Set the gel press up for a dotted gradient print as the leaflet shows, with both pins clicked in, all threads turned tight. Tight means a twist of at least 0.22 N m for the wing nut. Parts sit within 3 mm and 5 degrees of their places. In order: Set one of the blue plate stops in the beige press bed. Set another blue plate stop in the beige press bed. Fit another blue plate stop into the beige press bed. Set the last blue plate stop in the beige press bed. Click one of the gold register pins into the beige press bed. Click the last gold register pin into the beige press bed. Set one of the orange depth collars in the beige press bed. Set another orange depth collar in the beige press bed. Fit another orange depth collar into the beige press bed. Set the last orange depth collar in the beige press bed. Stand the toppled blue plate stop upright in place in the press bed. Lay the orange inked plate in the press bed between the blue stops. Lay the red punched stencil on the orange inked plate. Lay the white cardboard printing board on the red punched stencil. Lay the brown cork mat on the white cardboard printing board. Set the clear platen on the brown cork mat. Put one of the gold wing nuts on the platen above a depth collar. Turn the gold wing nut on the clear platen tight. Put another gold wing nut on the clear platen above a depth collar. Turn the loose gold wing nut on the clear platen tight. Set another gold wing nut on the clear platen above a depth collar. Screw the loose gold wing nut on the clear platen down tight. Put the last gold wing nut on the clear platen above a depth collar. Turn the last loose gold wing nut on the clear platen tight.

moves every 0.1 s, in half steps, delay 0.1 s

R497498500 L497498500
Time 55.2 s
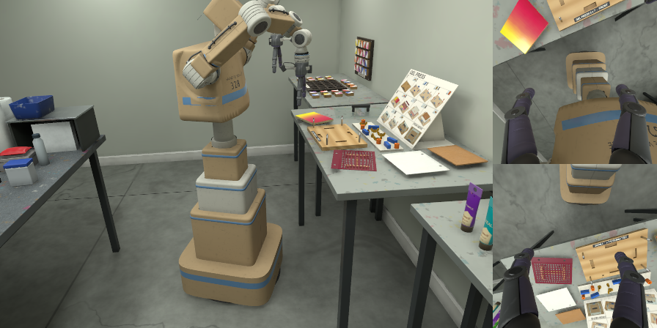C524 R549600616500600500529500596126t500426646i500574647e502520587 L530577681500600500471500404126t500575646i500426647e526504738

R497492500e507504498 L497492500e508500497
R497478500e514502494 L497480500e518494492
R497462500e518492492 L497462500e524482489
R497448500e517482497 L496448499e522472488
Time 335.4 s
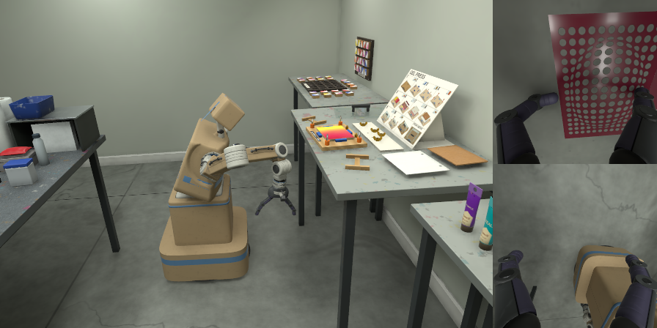C524 R517730604486599500402486488126t500413638i500587638e477649587 L440865813496600500400496500112t500598632i500469627e414746810

Lt500496501
L492502500t500494504
L492492500t500495504
L493484499
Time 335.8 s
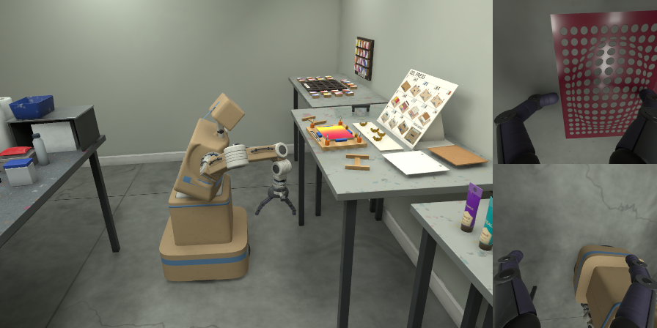C524 R517730604486599500402486488126t500413638i500587638e477649587 L440865813498600500400498499113t500599629i500469628e413746810

L497478500
L499478501
hold
hold
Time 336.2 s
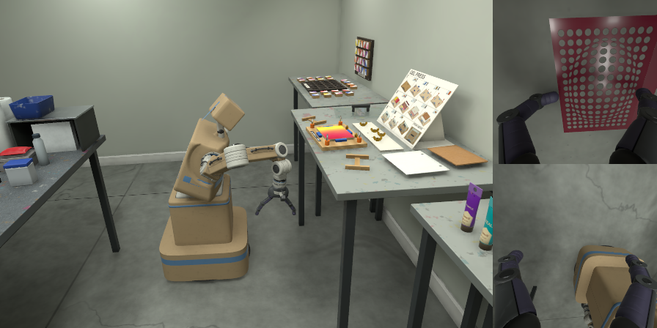C524 R517730604486599500402486488126t500413638i500587638e477649587 L439862813497600500400497499111t500597631i500469631e410743812

hold
hold
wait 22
L500504500
L501510499
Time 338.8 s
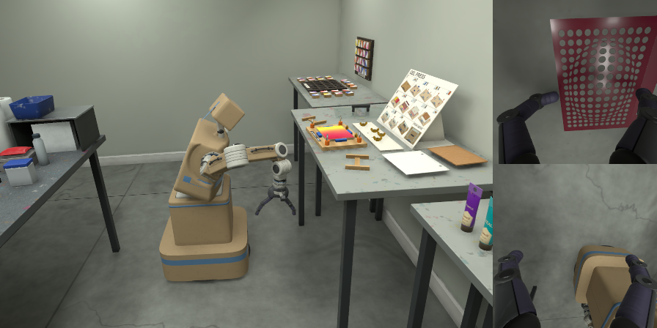C524 R517730604486599500402486488126t500413638i500587638e477649587 L439862813496600500400496499111t500597631i500469631e410743812

L501510499
L503508500
L501506501
L500504500
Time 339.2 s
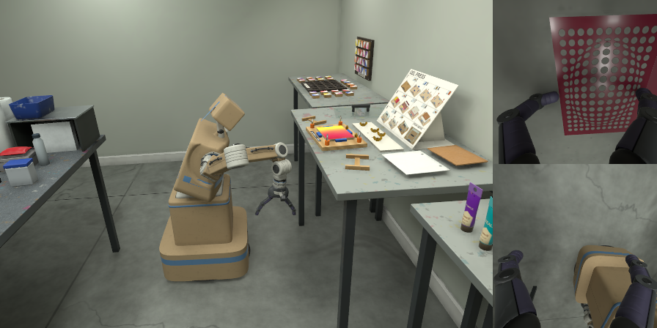C524 R517730604486599500402486488126t500413638i500587638e477649587 L439864813496600500400496499111t500597631i500469631e412745811

L499502499
L497502500
L496500502
L494500500
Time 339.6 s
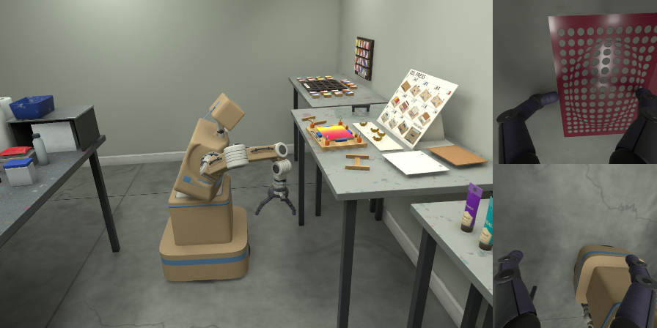C524 R517730604486599500402486488126t500413638i500587638e477649587 L439865813497600500400497499111t500597631i500469630e412745811

L494500500
L494500500
hold
hold
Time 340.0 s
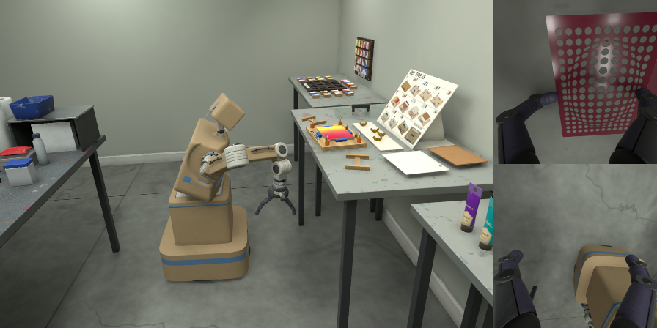C524 R517730604486599500402486488126t500413638i500587638e477649587 L438865813497600500400497499112t500597631i500468630e412745810

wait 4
L497500500501500499500
L497500500500500497500
L497502500500500497500
L499502499500500497500
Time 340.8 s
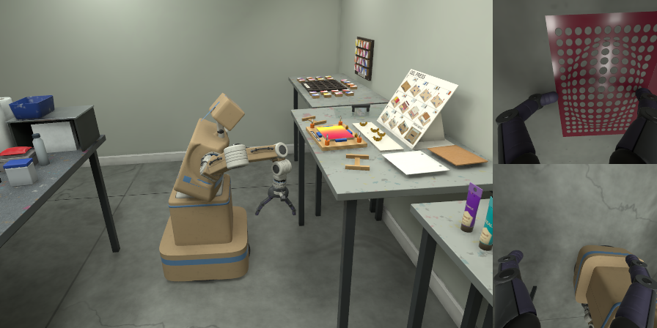C524 R517730604486599500402486488126t500413638i500587638e477649587 L438865813498600500400498499112t500597631i500468630e411745810

L499500499500500497500t500499501
Lt500490507
L499502499500500497500t500481511
Lt500478514
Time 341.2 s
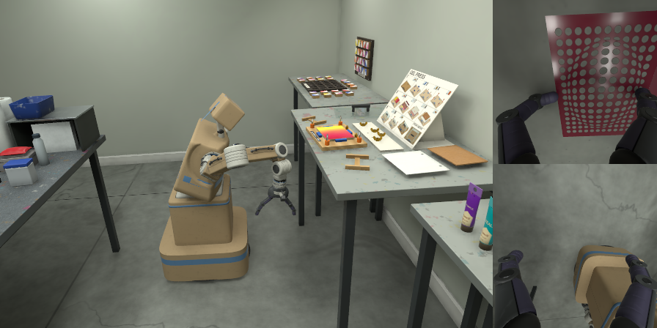C524 R517730604486599500402486488126t500413638i500587638e477649587 L438865813499600500400499499111t500596632i500468631e411745810

L500504500500500494500
Lt500480512
Lt500477513
Lt500479512
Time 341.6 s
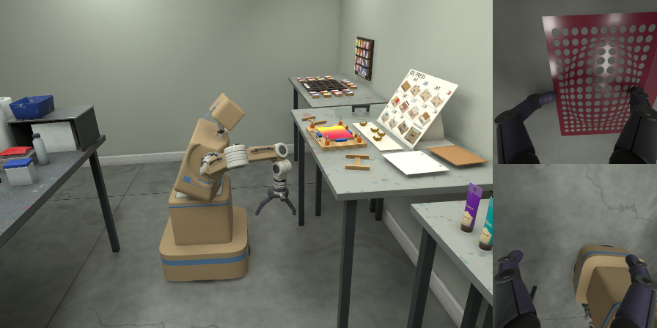C524 R517730604486599500402486488126t500413638i500587638e477649587 L437864813497600500400497499109t500591637i500465632e411744810

Lt500482510
Lt500488507
Lt500496502
hold
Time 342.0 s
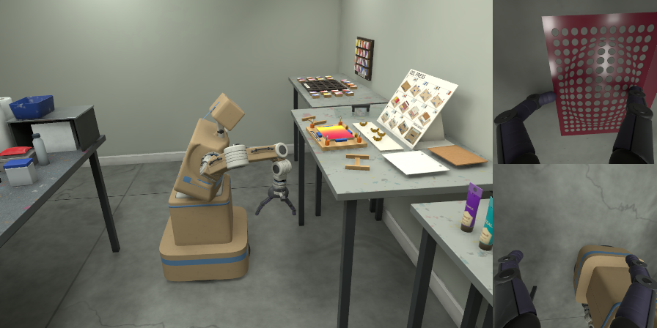C524 R517730604486599500402486488126t500413638i500587638e477649587 L437864813497600500400497499109t500591638i500465632e411744810

hold
Lt500506495
Lt500507493
Lt500508492
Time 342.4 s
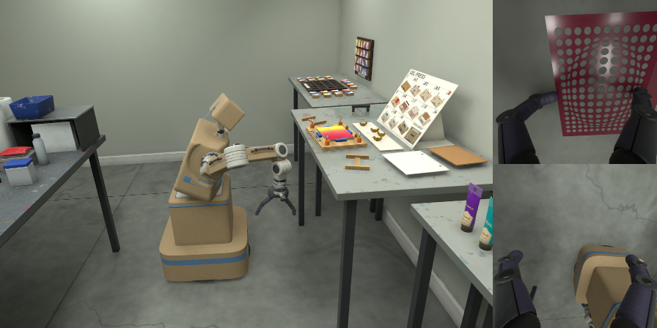C524 R517730604486599500402486488126t500413638i500587638e477649587 L438865813499600500400499499112t500597633i500468631e411745810

Lt500504495
Lt500495502
Lt500495504
hold
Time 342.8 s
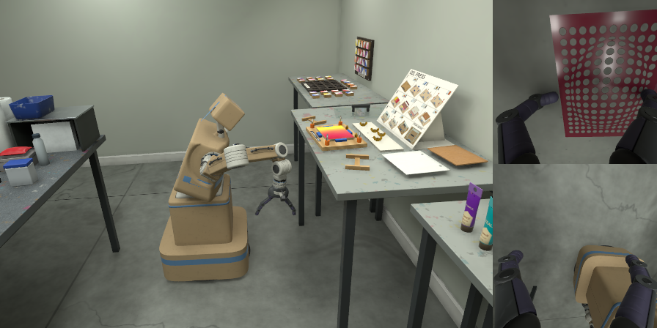C524 R517730604486599500402486488126t500413638i500587638e477649587 L438865813501600500400501499115t500600628i500468630e410744810

Lt500497503
Lt500497503
Lt500497503
hold
hold
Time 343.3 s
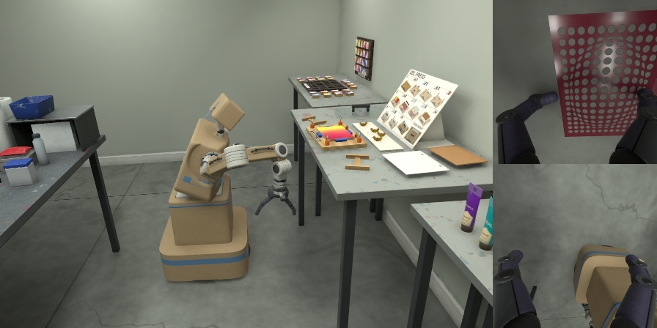C524 R517730604486599500402486488126t500413638i500587638e477649587 L438865813500600500400501499114t500599630i500468630e410744810

Lt500504497i500501500
Li500500501
Lt500504496i500499500
Lt500504497i500500501
Lt500503497
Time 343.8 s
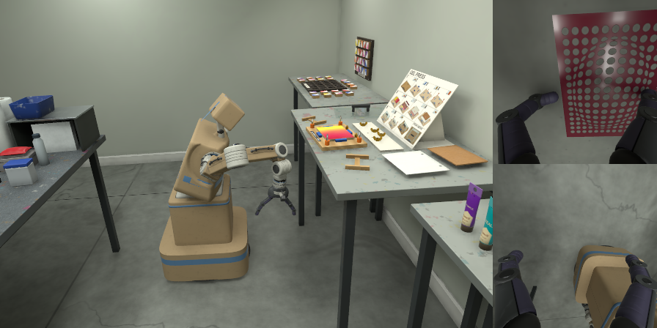C524 R517730604486599500402486488126t500413638i500587638e477649587 L438865813501600500400501499118t500603628i500468630e410744810

Lt500504496
Li500500501
hold
hold
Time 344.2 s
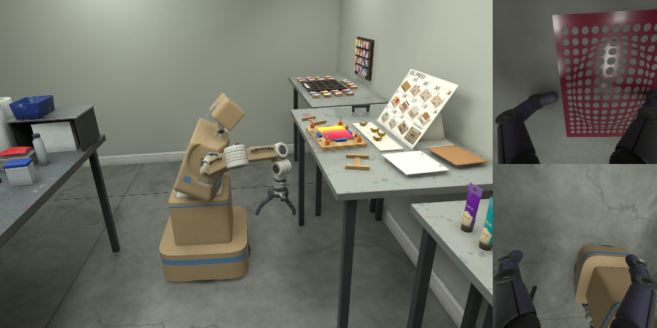C524 R517730604486599500402486488126t500413638i500587638e477649587 L438865813502600500400502499123t500608623i500468630e410744810

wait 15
L501496499
L501492499
L501492499
L500492500t500494506
Lt500493506
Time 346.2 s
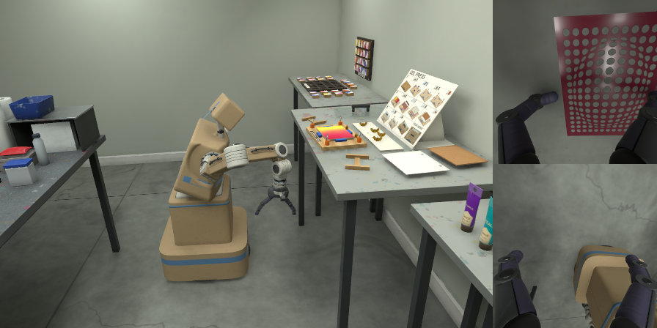C524 R517730604486599500402486488126t500413638i500587638e477649587 L438864813502600500400502499123t500608623i500468631e410744810

Lt500493506
Lt500495505
Lt500497503
L500498500t500497503
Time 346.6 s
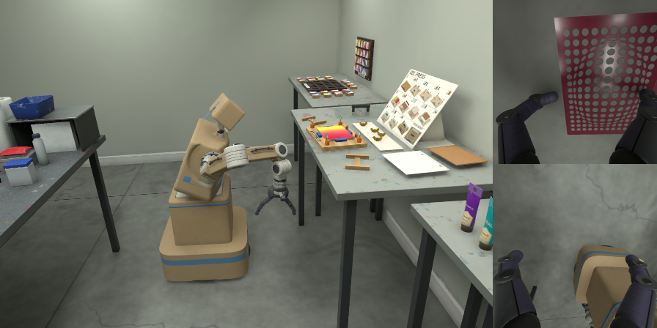C524 R517730604486599500402486488126t500413638i500587638e477649587 L438864813502600500400502499116t500600630i500468631e409744810

hold
Lt500501500
hold
Lt500502498
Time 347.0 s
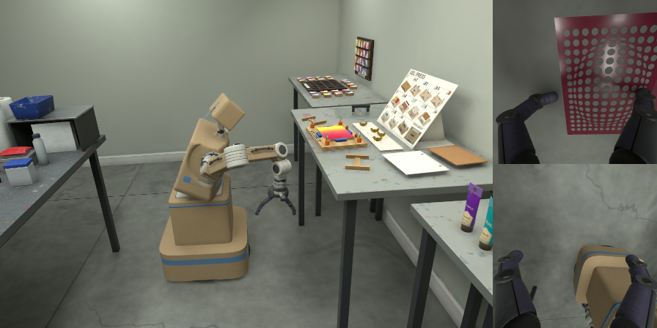C524 R517730604486599500402486488126t500413638i500587638e477649587 L438864813502600500400502499114t500599632i500468631e409743810

Lt500504497
Lt500503497
hold
Lt500501499
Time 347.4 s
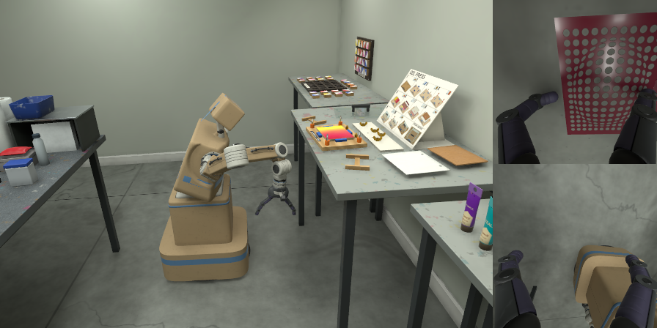C524 R517730604486599500402486488126t500413638i500587638e477649587 L438864813502600500400502499117t500602629i500468631e409743810

hold
Lt500500501
hold
hold
Lt500502498
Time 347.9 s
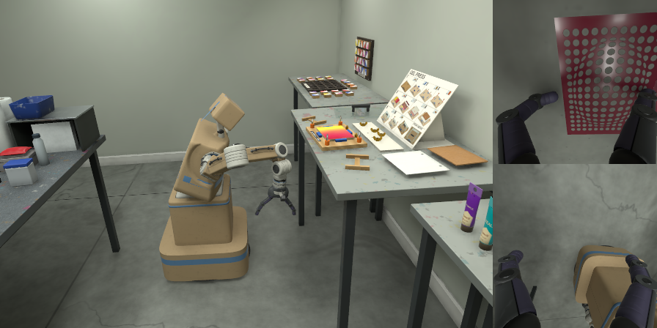C524 R517730604486599500402486488126t500413638i500587638e477649587 L438864813502600500400502499117t500601630i500468631e409743810

Lt500501499
hold
Lt500499501
hold
L497498500
L494500500
L492502500500500503500
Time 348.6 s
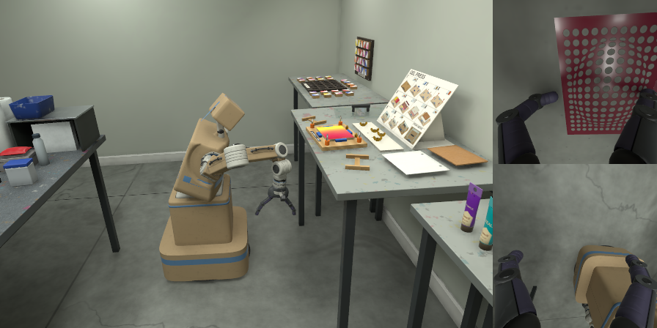C524 R517730604486599500402486488126t500413638i500587638e477649587 L438864813502600500400502499117t500602629i500468631e409743810

L494504500
L497504500
L497504500
L497502500
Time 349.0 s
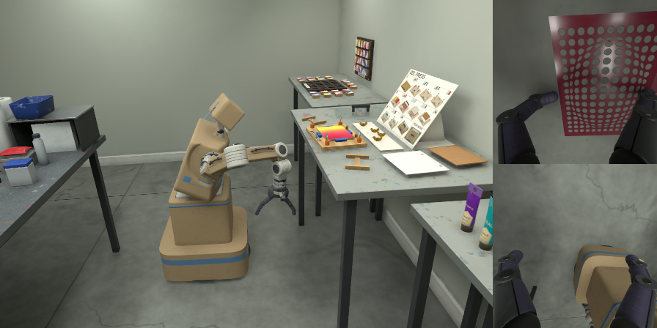C524 R517730604486599500402486488126t500413638i500587638e477649587 L436865813500600500400500499117t500602629i500468631e410744810

L497500500
L494500500t500501499
Lt500502498
L494500500t500502498i500501500
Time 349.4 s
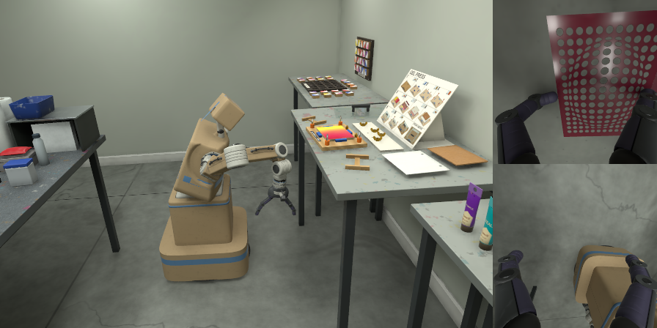C524 R517730604486599500402486488126t500413638i500587638e477649587 L436865813500600500400500499118t500602629i500467630e410744810

Lt500500499
Lt500498501
Lt500498502
Lt500497503
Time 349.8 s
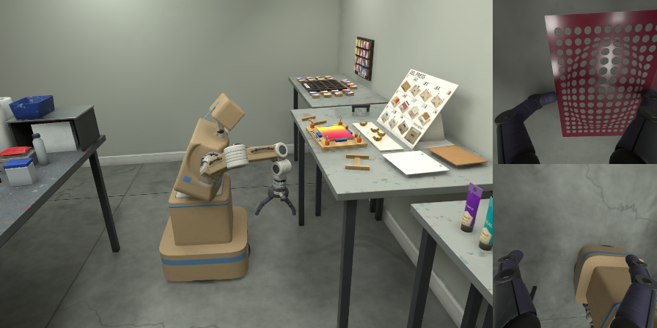C524 R517730604486599500402486488126t500413638i500587638e477649587 L436865813501600500400501499118t500602628i500467630e410744810

Lt500490507
Lt500490507
Lt500490507
Lt500490507
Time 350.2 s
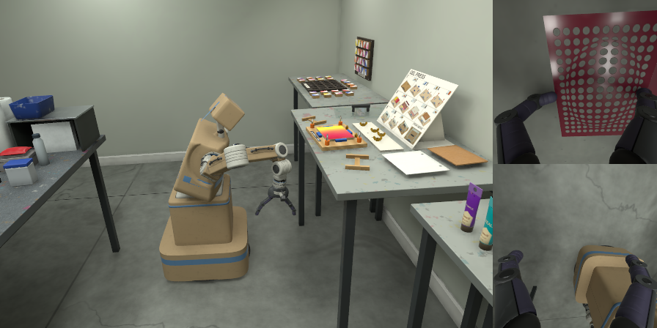C524 R517730604486599500402486488126t500413638i500587638e477649587 L435865813500600500400500499115t500598632i500466631e409744810

Lt500490507
Lt500491506
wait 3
Lt500493504
hold
hold
Li500502500
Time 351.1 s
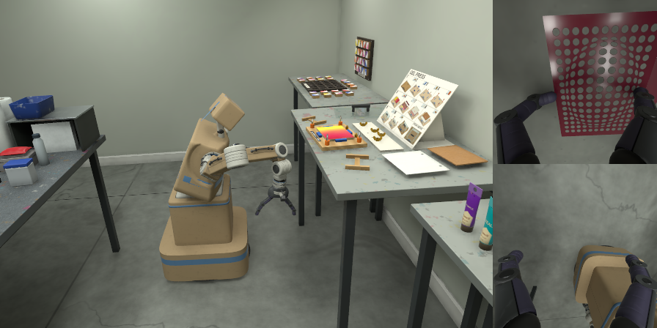C524 R517730604486599500402486488126t500413638i500587638e477649587 L435865813499600500400499499113t500596633i500466631e410744810

Lt500494504
hold
hold
Li500501500
hold
hold
Lt500494504
hold
hold
hold
Lt500495504i500500501
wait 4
Li500499500
Lt500495503
hold
hold
Li500499501
L503502500500498497500
hold
Lt500496503
hold
L503502500500500497500
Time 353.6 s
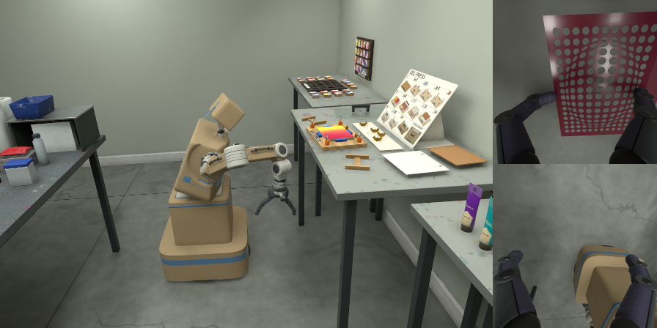C524 R517730604486599500402486488126t500413638i500587638e477649587 L435865813498600500400498499113t500595634i500466631e410744810

Li500498501
hold
hold
Lt500496502
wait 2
Lt500489507i500502499
Li500502500
hold
Li500503500
Lt500492505
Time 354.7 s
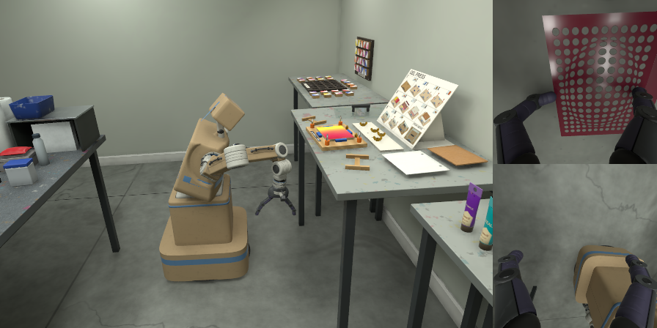C524 R517730604486599500402486488126t500413638i500587638e477649587 L435864813498600500400498499112t500593635i500465631e410744810

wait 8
L503502500500500497500
hold
hold
hold
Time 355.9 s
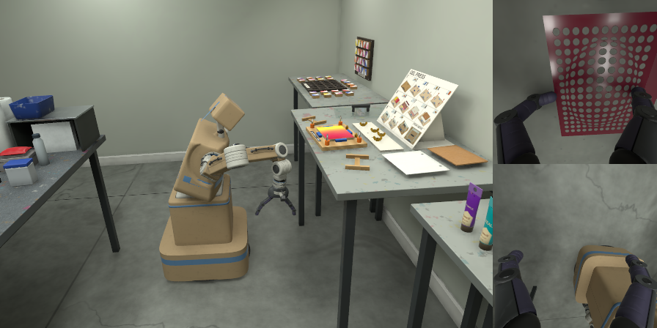C524 R517730604486599500402486488126t500413638i500587638e477649587 L435864813497600500400497499110t500593635i500466631e410744810

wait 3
L500498500500500500500
hold
Lt500495503
hold
hold
Lt500485507
Lt500489506
hold
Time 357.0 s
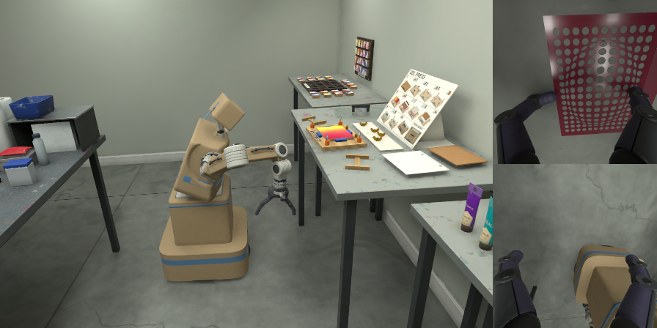C524 R517730604486599500402486488126t500413638i500587638e477649587 L435864813496600500400496499107t500590637i500466631e410744810

L503502500t500493504i500504499
hold
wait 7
L503502500500500497500
hold
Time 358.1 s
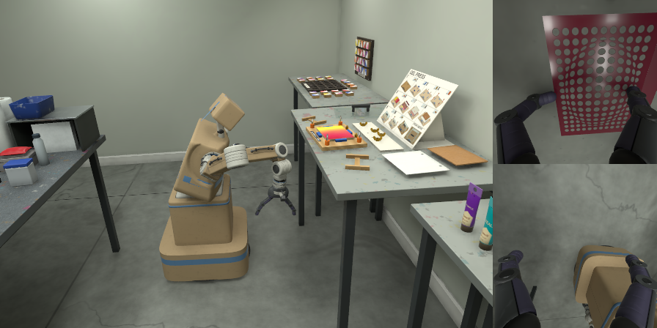C524 R517730604486599500402486488126t500413638i500587638e477649587 L435864813495600500400495499106t500588638i500465631e410744810

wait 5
L500500500
hold
L497502500
L497502500
hold
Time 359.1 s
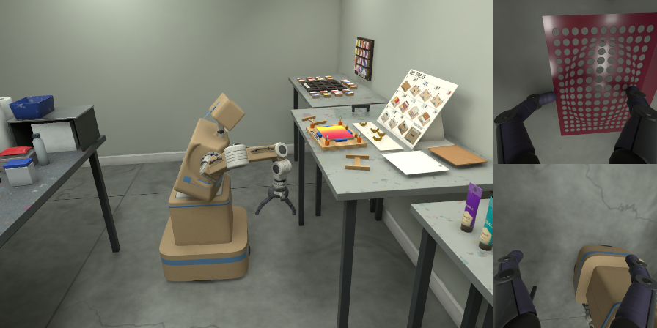C524 R517730604486599500402486488126t500413638i500587638e477649587 L435864813495600501400495499105t500587639i500465631e410744810

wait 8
Lt500485507
hold
hold
Lt500488506i500505499
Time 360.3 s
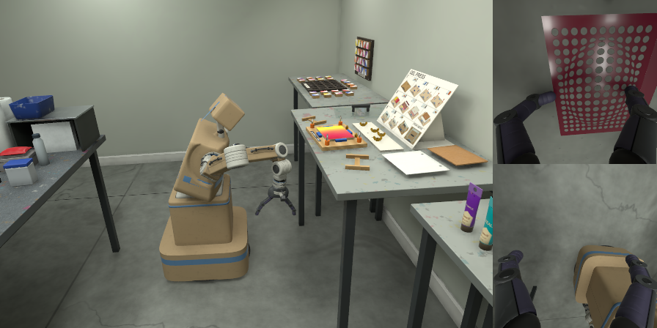C524 R517730604486599500402486488126t500413638i500587638e477649587 L434864813494600501400494499104t500585640i500464632e410744810

hold
Lt500489505i500506499
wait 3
L500502500
hold
L499502499
L497502500
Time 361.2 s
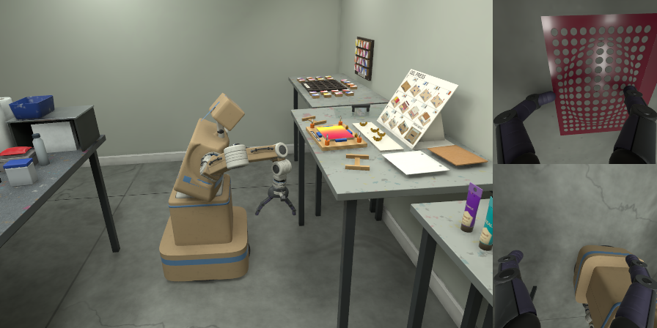C524 R517730604486599500402486488126t500413638i500587638e477649587 L434864813494600501400494499104t500584640i500464632e410744811

L496500499500500492500
L494500500
L494498500500500492500
L497498500500500489500
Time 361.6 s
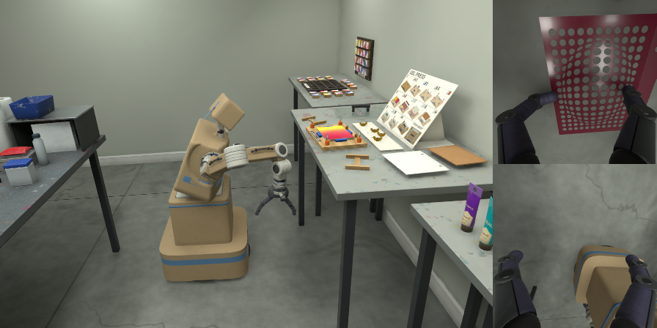C524 R517730604486599500402486488126t500413638i500587638e477649587 L433863813495600501400495499097t500582642i500468631e409743810

L496498499500500489500
L496498499
L499502499500500492500
hold
